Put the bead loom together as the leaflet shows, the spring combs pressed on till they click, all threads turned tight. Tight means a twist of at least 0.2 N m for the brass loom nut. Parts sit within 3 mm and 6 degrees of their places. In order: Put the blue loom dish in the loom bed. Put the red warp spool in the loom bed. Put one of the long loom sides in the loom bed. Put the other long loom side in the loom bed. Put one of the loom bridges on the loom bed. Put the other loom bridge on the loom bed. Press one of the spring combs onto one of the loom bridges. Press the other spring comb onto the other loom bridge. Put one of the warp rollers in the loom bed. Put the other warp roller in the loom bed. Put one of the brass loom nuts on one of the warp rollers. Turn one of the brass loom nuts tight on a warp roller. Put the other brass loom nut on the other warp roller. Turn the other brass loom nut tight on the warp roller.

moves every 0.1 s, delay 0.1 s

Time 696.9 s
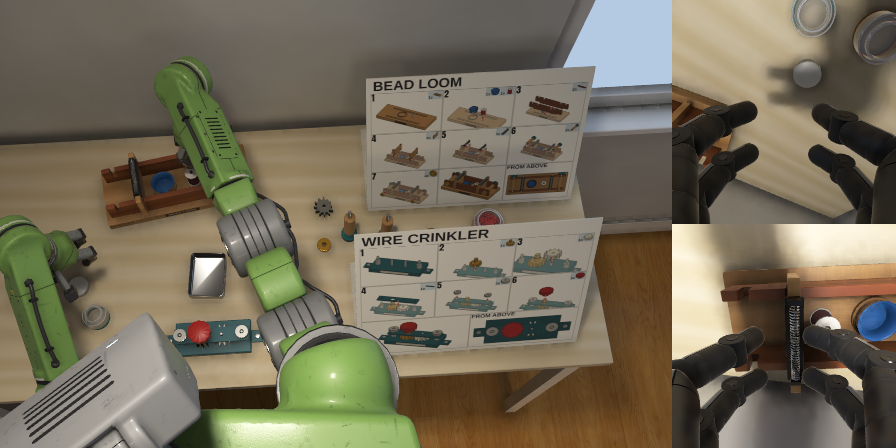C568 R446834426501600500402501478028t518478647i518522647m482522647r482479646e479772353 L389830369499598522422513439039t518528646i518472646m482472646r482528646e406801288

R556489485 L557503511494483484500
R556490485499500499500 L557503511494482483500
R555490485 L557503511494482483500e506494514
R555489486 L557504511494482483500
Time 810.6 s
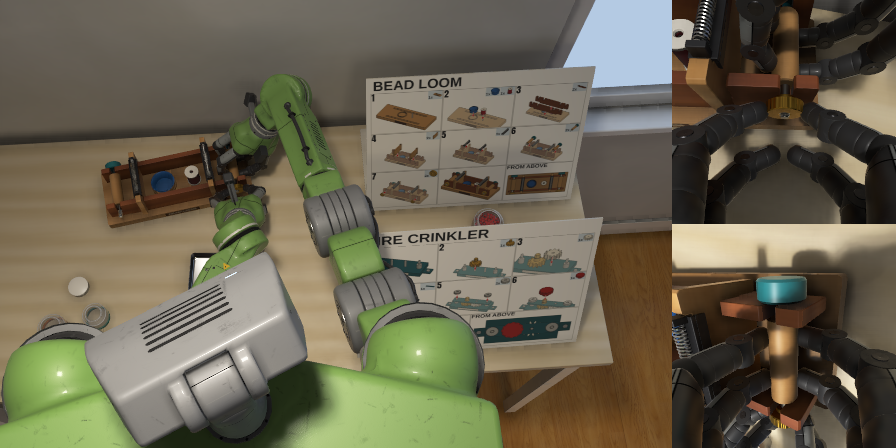C568 R452854429451587489584550520016t518484645i518516646m482515645r482484645e506776366 L456856411487575564597497523021t519518646i518482646m482495642r482506642e434791301

Lt500470484i500544473r500470481
Lt500476489i500537480m500523487r500477487
Li500537479m500524486
L500502499t500472486i500542474m500529481r500472481
L500502499498500506500t500471485i500543473m500530479r500471480
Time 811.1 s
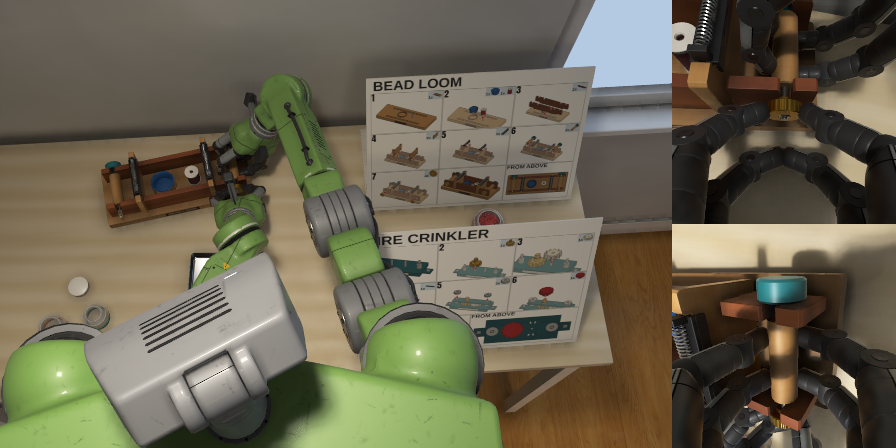C568 R452854429451587489584550520016t518484645i518516646m482515645r482484645e506776366 L456856411487575565597497523019t519517645i518482646m482495642r482505642e434791301

L500503499497500513500t500472485i500542474m500529480r500471481
L500503499495500519500t499473486i500541476m500528481r500472482
L500503499494500523500
L500504499494500522500
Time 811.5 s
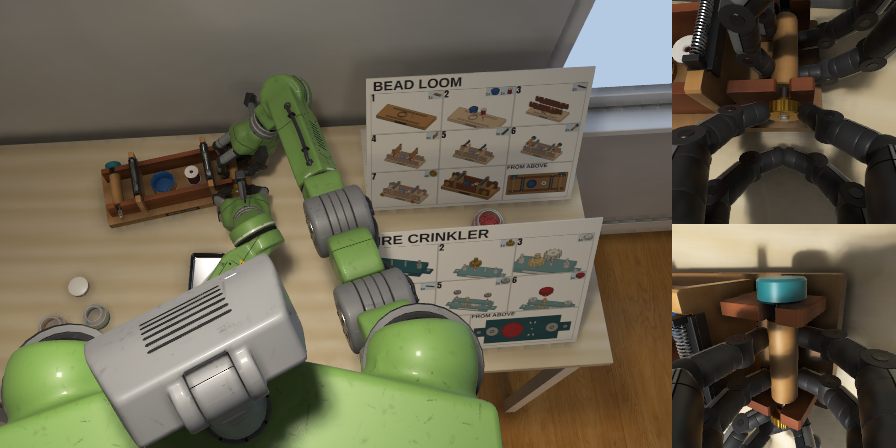C568 R452854429451587489584550520016t518484645i518516646m482515645r482484645e506776366 L456855411470573561595520522018t519516645i518482646m482495642r482505642e438791307

L499504499495500518500t500475487i500541476m500527482r500473482
L499504498496500511500
hold
Lt499475488i500542474m500528481r500472482
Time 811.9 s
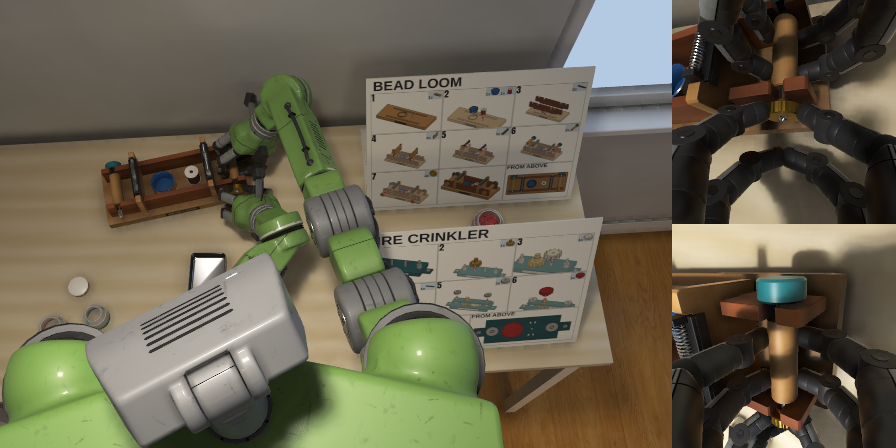C568 R452854429451587489584550520016t518484645i518516646m482515645r482484645e506776366 L456854411458569559590537522012t519513643i518485645m482495642r482505642e442791311

R500500499500500500500 L499502499500500499500t499479490i500538477m500527482r500473482
hold
R500500500 Lt499480490
hold
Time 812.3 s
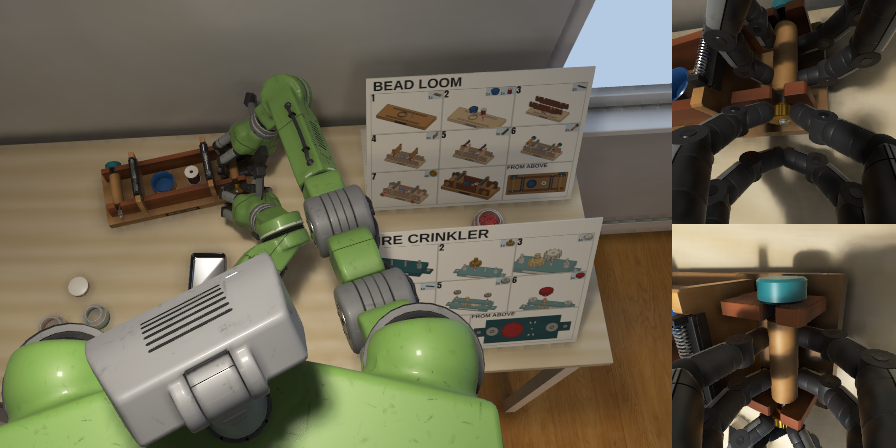C568 R452854429451587489584550520016t518484645i518516646m482515645r482484645e506776366 L456854411459569559591536522010t519511643i518485646m482495642r482505642e442791311

hold
hold
L500500500500500500500t499481490i500536478m500526483r500474484
hold
R500500499
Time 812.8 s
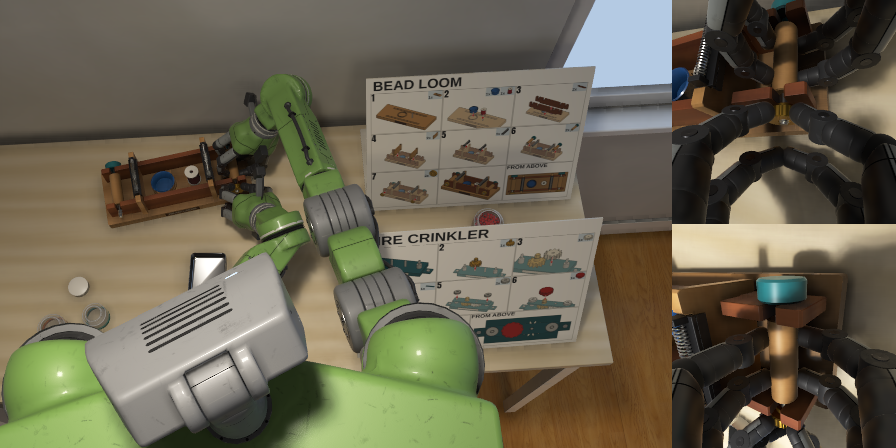C568 R452854429451587489584550520016t518484645i518516646m482515645r482484645e506776366 L456853412459569560591535522009t519511643i518486646m482495642r482505642e442791311

L500501499
L500500499500500500500
hold
Lm500525483r500475484
Lm500524483r500476484
hold
Lt499483492i500533481m500521486r500479486
Lt500493497i500519491m500506495r500494495
Lt500506502i500500499m500487503r500513503
